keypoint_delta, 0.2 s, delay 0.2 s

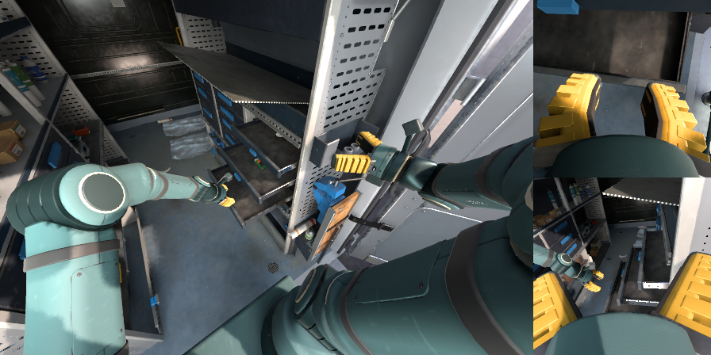R 192 258 354, -71 7 70, 70 -1 71, 87. L -173 611 486, 30 81 49, 53 29 -80, 42. Camera 652, 0 71 70, 100 0 0

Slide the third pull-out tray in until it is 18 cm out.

R500500500 L469468456524512462478488534
